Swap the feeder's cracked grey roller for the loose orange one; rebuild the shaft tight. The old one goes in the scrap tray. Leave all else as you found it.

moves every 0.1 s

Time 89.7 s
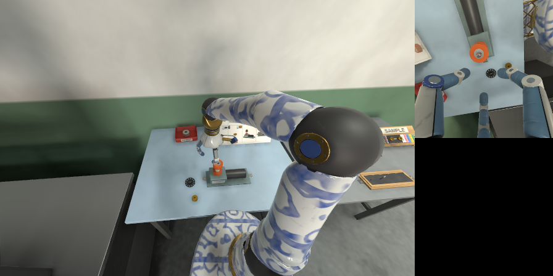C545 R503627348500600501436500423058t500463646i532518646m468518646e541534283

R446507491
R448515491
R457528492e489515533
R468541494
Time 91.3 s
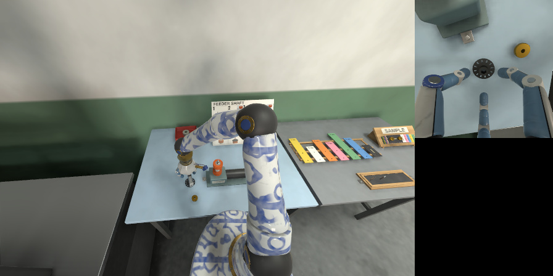C545 R475669343500600500436500423058t500463646i533518646m468519646e528552314

R500509500t500508500i493497500m507496500
R500511501t500511500i490495500m510494500
R500511501t500510500i491495500
R500511500t500503499i495497499m505497498
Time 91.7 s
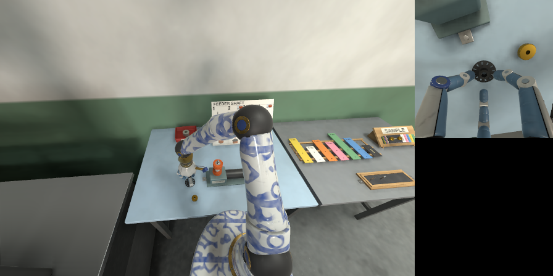C545 R475673343500600500436500423038t500474646i524514646m477513646e527554316

R500511500t500501500i500500501m501499500
R500510500t500501500i499499500m502499500
R500511500t500508498i492495497m509495497
R500511500t500500501i499499500m501500500
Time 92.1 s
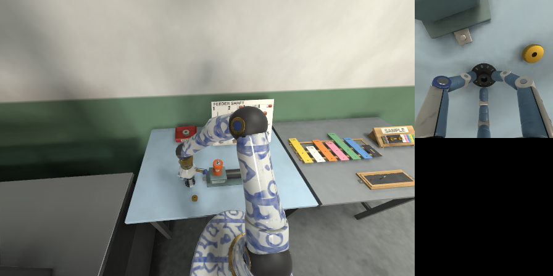C545 R475678343500600500436500423028t500478645i520511645m482511645e525556318

R500511500t500502500i496498499m504498499
R500507500t500497501i503502502m496502502
hold
Rt500497501
Rm497502501
Rt500500501i500500501m500500501
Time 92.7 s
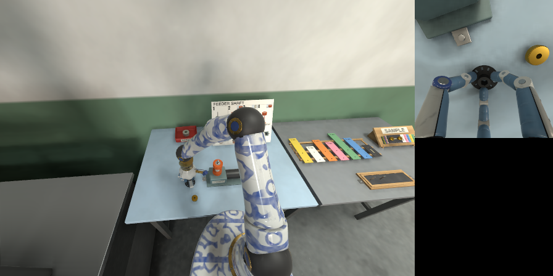C545 R475680344500600500436500423030t500477646i520511645m480511646e524558320

R500501500t500506501i495497501m505497501
R500500500t500503501i499499501m501500501
R500500500t500506498i492495497m508496497
Rt500512494i484491491m517491491
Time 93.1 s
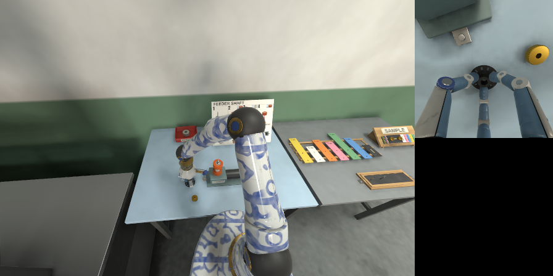C545 R475680343500600500436500423020t500482646i515509645m485509645e524558319

Rt500516492i480488488m521488488
Rt500514494i483491491m517490491
Rm515490491
R500498500
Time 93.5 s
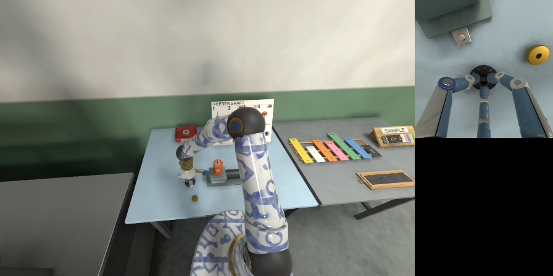C545 R475680343500600500436500423016t500483645i514507645m487508645e524558319

R500488500
R500476500500499500500
R500463499
R500454499500499500500
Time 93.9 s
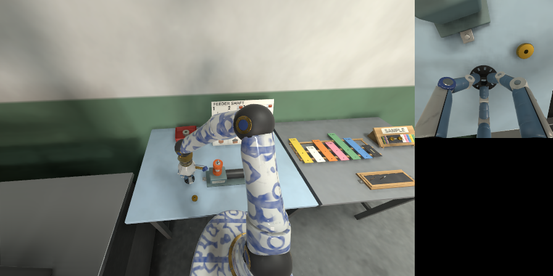C545 R475668343500600500437500423016t500483645i514507645m487508645e527553315

R500448500
R500446501499499500500
R501446501499498500500
R504447500
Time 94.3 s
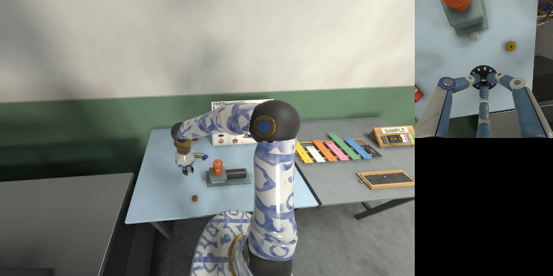C545 R475646344500600501438501421016t500483645i514507645m487508645e533544305

R512448501499498500500
R522452504499498500500
R535464506499498500500
R544476508500498500500
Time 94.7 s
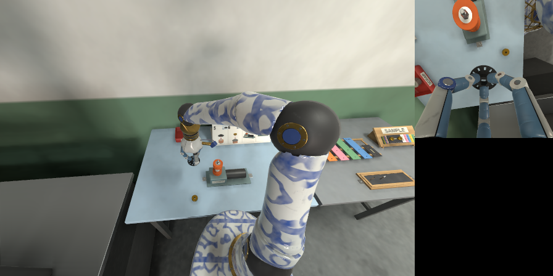C545 R486629345500600500440500420016t500483645i514507645m487508645e538537292

R551488509500498500500
R553496509
R551502509499499499500
R546506507500498499500
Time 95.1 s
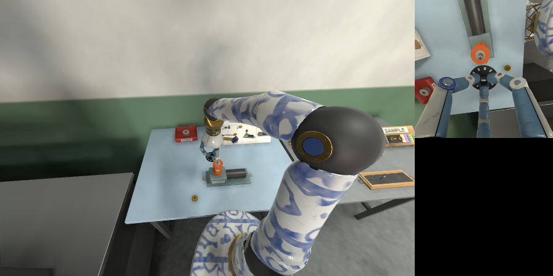C545 R507628349499600500442500418016t500483645i514507645m487508645e543534283

R530513505m514489491
R514517502
R504513501
hold
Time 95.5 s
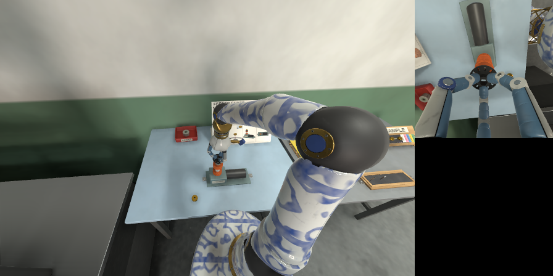C545 R513633349500600500443500418016t500483645i514507645m487507645e545534284

hold
hold
hold
R500501500500504500500
R499502500500509500500
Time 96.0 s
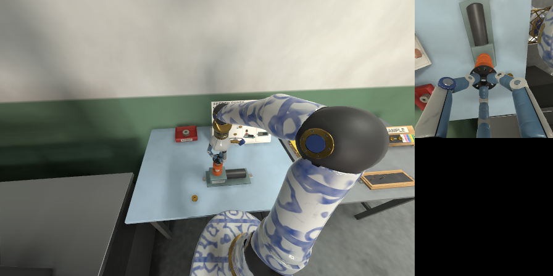C545 R513633349500600500441500419016t500483645i514507645m487507645e545534284

R499502500500513500500
R500502500500514500500
R500503500500511500500
R500505500500508500500
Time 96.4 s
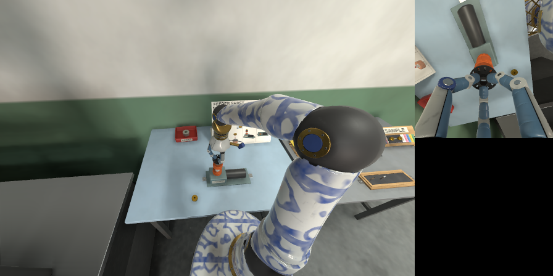C545 R513634349500600500429500430016t500483645i514507645m487507645e544535284

R500507500
R500509500
R500510500
R500511500
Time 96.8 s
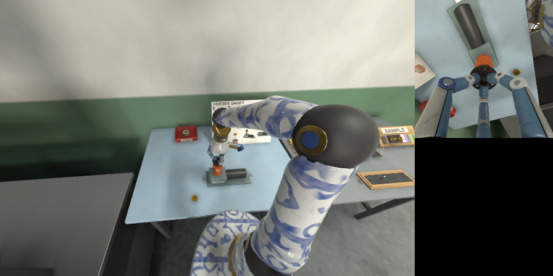C545 R513638350500600500426500433016t500483645i514507645m487507645e545535286

R500511500e506504508
R500510500
R500511501m516491491
hold
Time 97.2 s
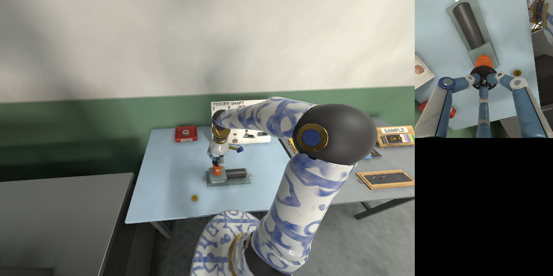C545 R512639350500600501426501433015t500484645i514507644m487507644e546536288

hold
R500508500499495500500
R500506500499490500500
R500505500499488500500
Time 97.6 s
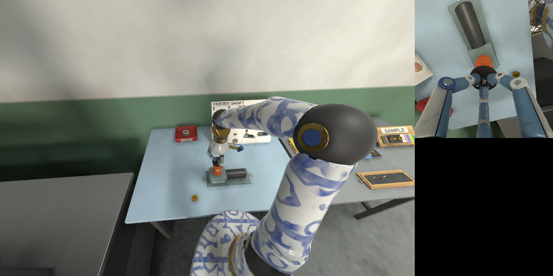C545 R513639350500600500430501428015t500484645i514507644m487508644e546536288

R500505500500488500500
hold
R500505500500497501500
hold
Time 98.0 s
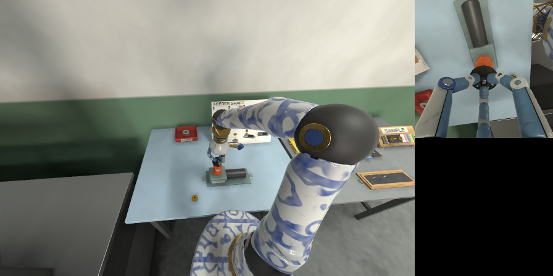C545 R513639350500600501438501422015t500484645i514507644m487508644e547536288

hold
R499505500500495500500
R499505500500490500500
R500505500499487500500
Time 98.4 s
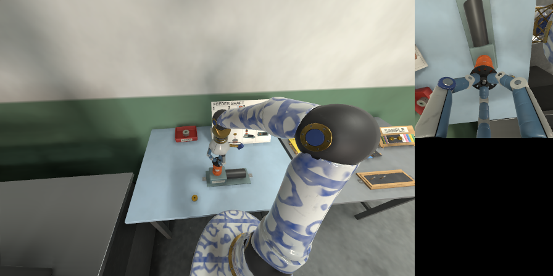C545 R512639350500600501442500419015t500484645i514507644m487508644e547536288

R500505500499488500500
R500505500500492500500
hold
hold
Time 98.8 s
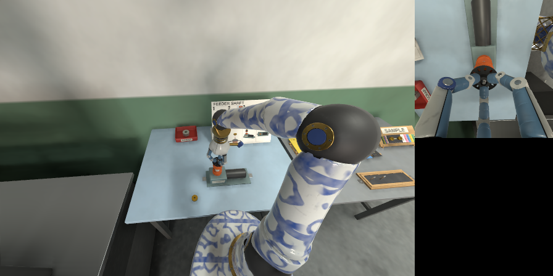C545 R513639350500600500454500411016t500484645i514507644m487508644e548537289

R500505500500495500500
R500505500500490500500
R500502501500488500500
R500499500500488500500i482491490m515489490
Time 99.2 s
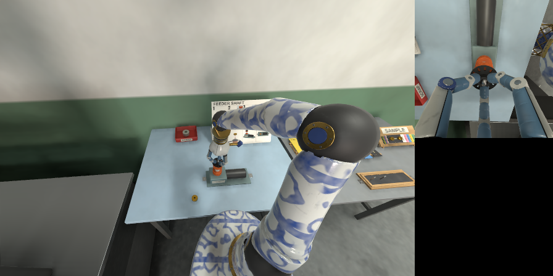C545 R513641349500600500464500407016t500484645i514507645m488508645e549537289

R500500500500492500500
R500500500
hold
hold
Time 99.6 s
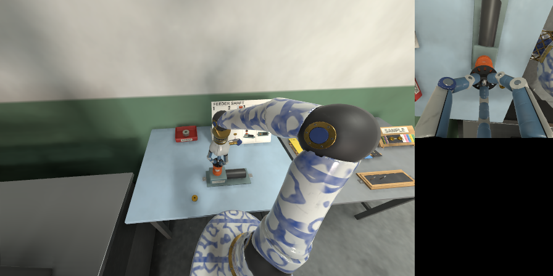C545 R513641349500600500470500404016t500484645i514507645m487508645e550537290

R500503500
R500505500
hold
hold
Rt500509496i486494493m512492493
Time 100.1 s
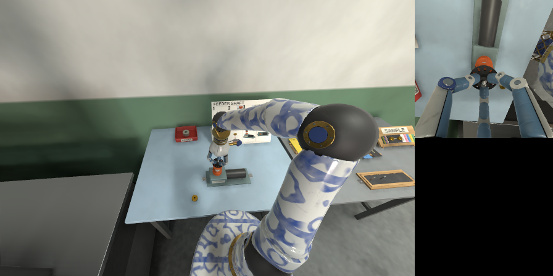C545 R513642349500600500470500404016t500484645i514508645m487508645e550537290

R500500500t500503499i495498498m504497498
Rt500499500i501500500m499500500
Rt500499500i501501500m499501500
R500499500t500498500i501501500m499501500
R500497500t500498500i502501500m498501500
R500485500t500494500i505503500m494503500
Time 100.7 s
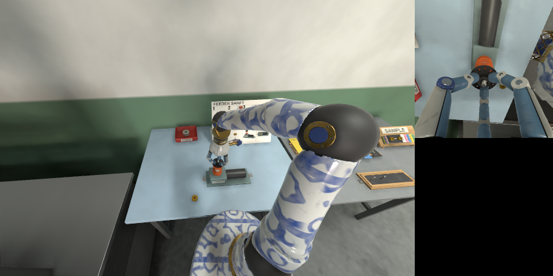C545 R513641349500600500470500405021t500481646i516509645m485510645e550537290

R499473499t500491501i509505501m491505501
R495465495500499500500t500492501m492504501
R488466489500497500500t500494501m494503501
R477478478500493500500
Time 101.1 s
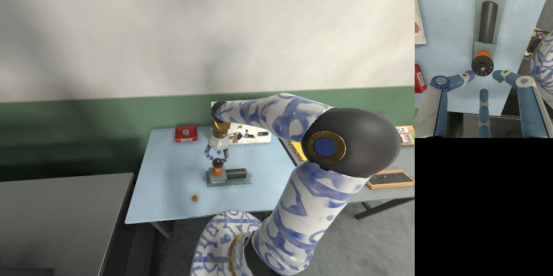C545 R510628347500600501472501404039t500472646i524513646m477514646e545534281

R467492468499490500500i501501500
R461499462499489500500
R461502461499489501500
R462510462499488501500
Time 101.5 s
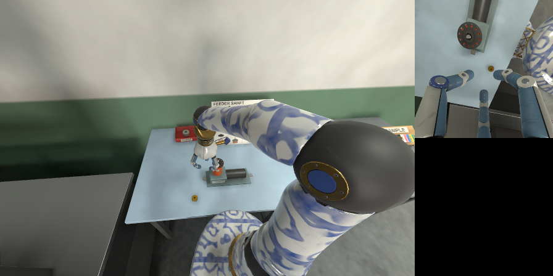C545 R498626335501600501485501401042t500471647i525514646m475515646e536531270

R465519466499488500500
R473532474499489500500
R481543481500490501500
R489551490500492501500
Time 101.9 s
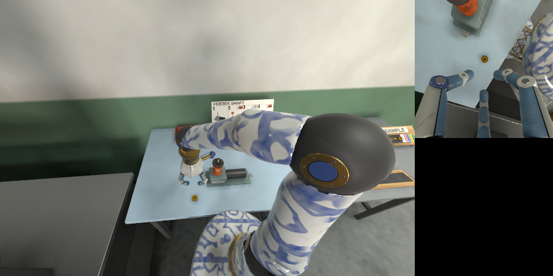C545 R484639322501600500503500400042t500471647i525514646m475515646e538533279

R494554496500493501500
R498554499500494501500
R500552499500495500500
R501543499500496500500
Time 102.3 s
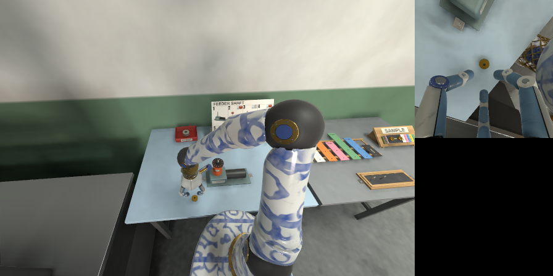C545 R483658320500600500511499401042t500471647i525514646m475515646e536541299

R501531500501497500500
R501516500
hold
hold
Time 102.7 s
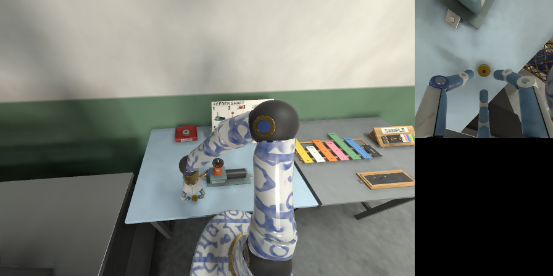C545 R483669320501600500515500401042t500471647i525514646m475515646e532544305

hold
hold
R500509500
R501518500
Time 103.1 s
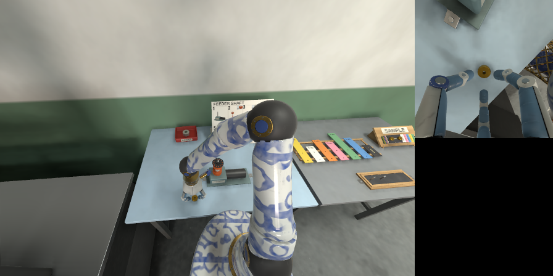C545 R483672320500600500514500401042t500471647i525514646m475515646e532545306

R500522500
R500521500
R500517500
R500512500
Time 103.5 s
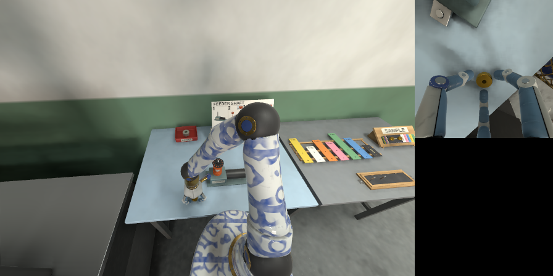C545 R483680320500600500514500401042t500471647i525514646m475515646e527549311

R501506500
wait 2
Rt500503500i498499500m502499500
Rt500508500i494496500m507496500
Rt500512500i491495500m510494500
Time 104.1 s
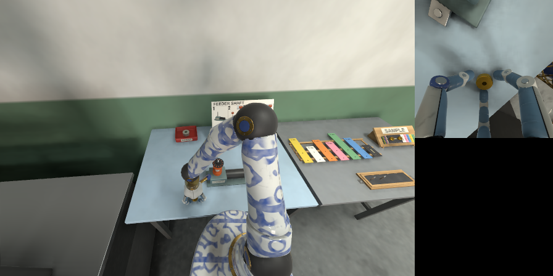C545 R483680320500600500514500401039t500473647i523513646m476514646e526550311

Rt500512500i490495500m510494500
Rt500503498i496498498m504498498
Rt500507495i489494494m511494494
Rt500513492i482490489m518490489
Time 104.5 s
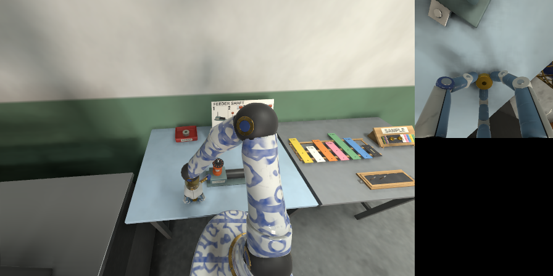C545 R483680320500600500514500401028t500479646i519511646m481511646e526550311

R500501500t500514493m519490489
R500499500i482490490
R500490500500499500500m518491490
R500480500m518491491
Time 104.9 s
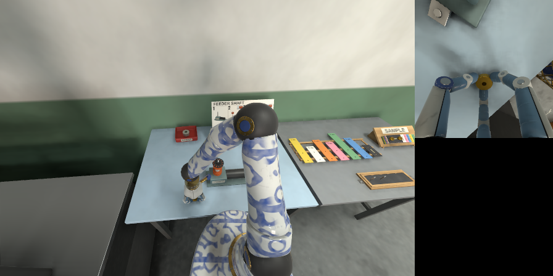C545 R483679320500600500515500401026t500480645i518510645m482510645e527549311

R500468500500496500500
R500459500500494500500
R500452500499492501500
R500449500499492501500
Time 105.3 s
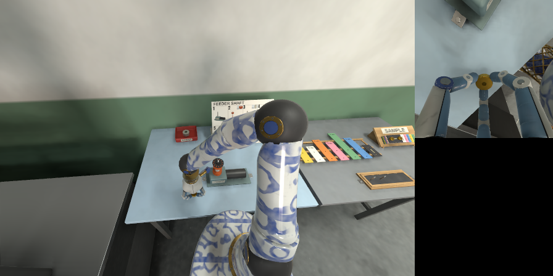C545 R483666320500600501521501402026t500480645i518510645m482510645e536542301

R500447500499491500500
R501448501500491500500
R504449505499490500500
R510451510499489500500
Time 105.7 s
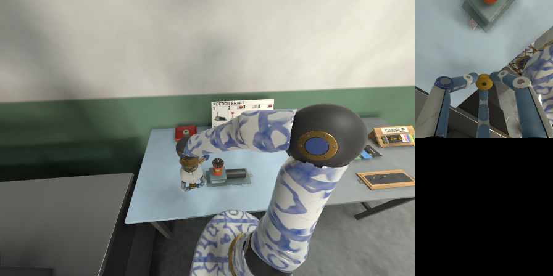C545 R484645321500600501533501406026t500480645i518510645m482510645e542535285

R518457518499488500500e519497483
R526466525499487500500e533505505
R533479532499488500500e543514523
R537490535500488499500e548523533
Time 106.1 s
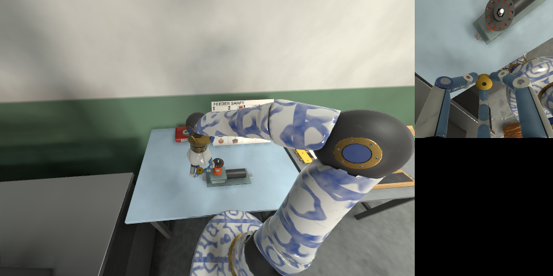C545 R491628329499600500549500413026t500480645i518510645m482510645e554536284

R538497536500489499500e546528534
R537501536500490499500e544532533
R534506534500491499500e539534531
R529510529501492499500e529529524
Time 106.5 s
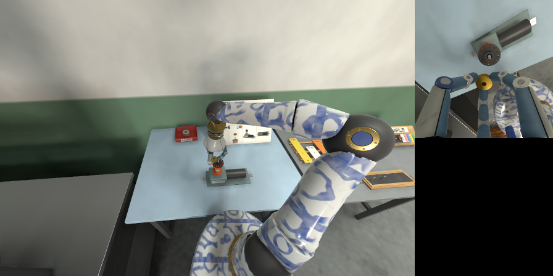C545 R506627343500600499561500421026t500480645i518510645m482510645e572549298

R518515518501495499500
R507518507
R501512502
R500504500
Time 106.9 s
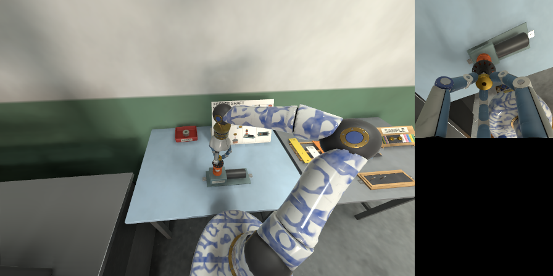C545 R513634350500600500566500425026t500480645i518510645m482510645e576554302

hold
hold
hold
R500503500
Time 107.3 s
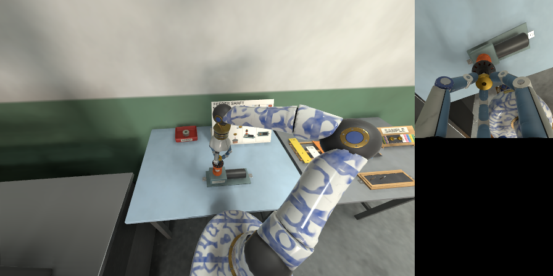C545 R513634350500600500566500425026t500480645i518510645m482510645e576554302

R500506500
R500507500
R500506500
R500505500
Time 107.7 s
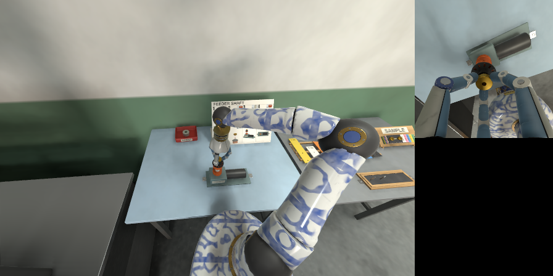C545 R513636350500600500566500425026t500480645i518510645m482510645e576554303

R500504500
R500503500
hold
hold
R500501500500504500500t500516493i479487487m523489487
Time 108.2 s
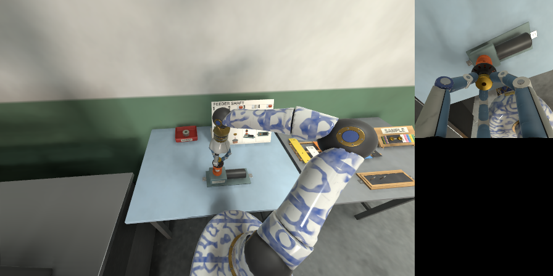C545 R513637350500600500566500425026t500480645i518510645m481510645e576555303

R500501500500510500500t500517492i478486486m524488486
R500502500500518500500i477486486
R501502501500526500500
R501502501500539500500
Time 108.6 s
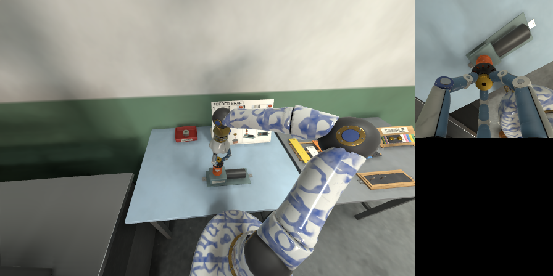C545 R513638350500600500547500411025t500480645i518509645m482510645e574552302

R500502501500551500500
R500502501499557500500
R500501501499558500500
R500501501500558500500
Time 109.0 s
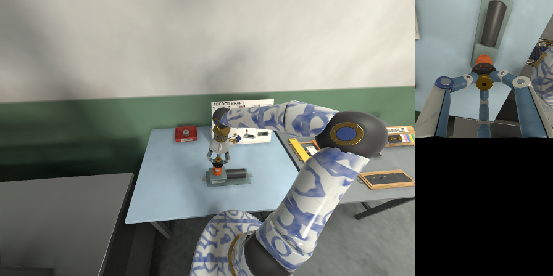C545 R513638350500600500482500402025t500480645i519509645m483511645e565544296

R500502500500558500500
R500501500500558500500i475488486
R500501501500558500500
R500501501500558500500
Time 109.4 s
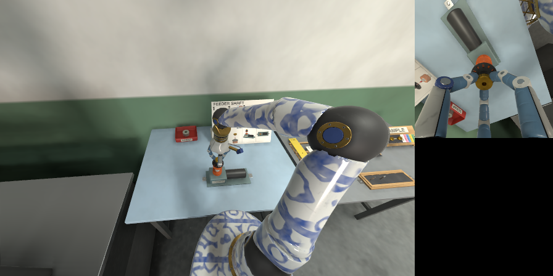C545 R513638350500600500410500455025t500480645i519509645m483511645e554538290

R500501501499558500500
R500502501499558500500
R500502501500558500500e488497496
R499501501500558500500i475488485m522486486
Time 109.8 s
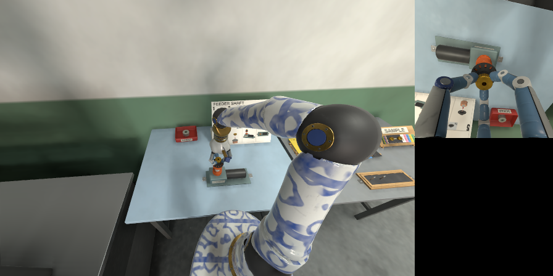C545 R513638350500600500407500536025t500480645i519509645m483510645e548536288

R499502501500558500500
R499502501500558500500
R500501501500558500500
R500502501500558501500
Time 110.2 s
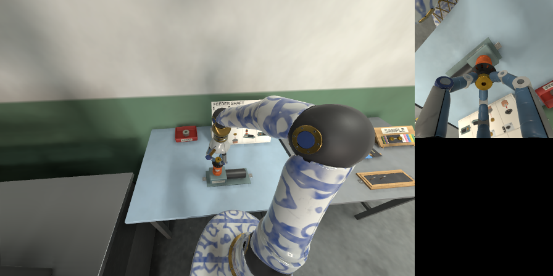C545 R513638350500600500463500593025t500479645i518509645m482509645e543535286

R500502501500558501500
R500501501500558500500
R500501501500559500500
R499501501500559500500
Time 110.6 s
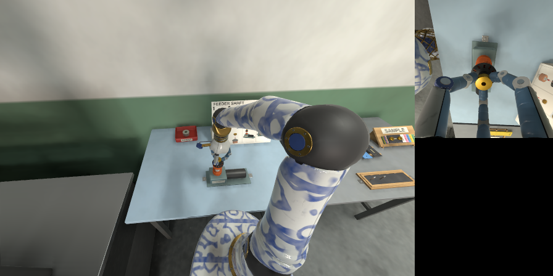C545 R513638350500600500534500594025t500479646i518509645m482509645e540534285

R499501501500558500500
R500501502500558500500e498500500
R500500501500558500500
R500500501500558500500t500518491i478488486m524488486
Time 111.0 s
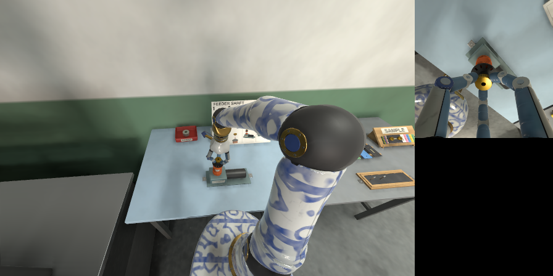C545 R513638350500600500596500528025t500479646i517510645m481509645e538534285

R500500501500558500500
R500500501500558500500
R500500501500558500500
R500499501500558500500
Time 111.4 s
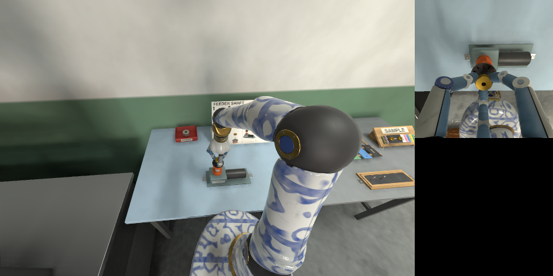C545 R513638350500600500585500448025t500480645i517510645m481509645e536534284

R500499501500554500500
R500499501500535500500
hold
hold
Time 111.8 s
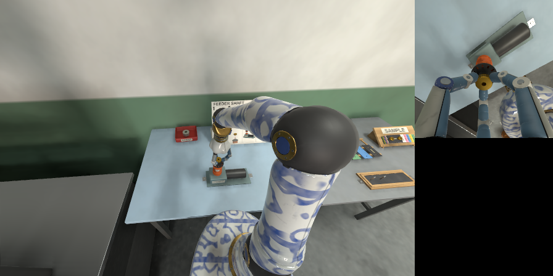C545 R513638349500600500549500413025t500480645i518510645m482510645e535534283

hold
Rt500509496i488493494m513494494
Rt500499500i499500500m501500500
R500499501500499500500i501500500m499500500
R500500501500498500500t500498500i501500500m499500500
R500500501500497500500t500498500i501500500m499500500
